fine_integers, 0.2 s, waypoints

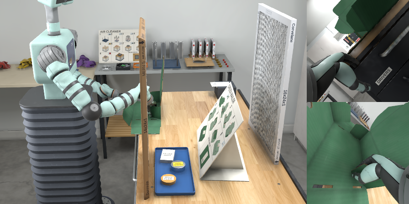R 481 -84 963, 1 1 -100, 55 83 2, 0, tips 16 37 102, 17 46 104, 5 46 103. L 368 231 889, 58 -10 -81, -80 13 -59, 63, tips 13 -1 104, 18 -77 105, 4 -77 105. Base. Camera 481 -1935 1821, 1 92 -39, 100 -1 -2
48100,-8397,96337,9059,29974,270,0,1553,3694,10244,1677,4573,10361,456,4628,10313,36762,23072,88869,-17205,20301,-6561,6350,1287,-112,10417,1767,-7719,10485,378,-7724,10482,0,0,0

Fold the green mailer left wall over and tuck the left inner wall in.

48107,-8609,95044,9080,29999,62,7,1796,6622,8372,1626,2535,9265,442,3927,9966,36885,23025,88854,-17203,20308,-6550,6413,1295,-100,10416,1770,-7705,10486,314,-7701,10461,22,3,-3
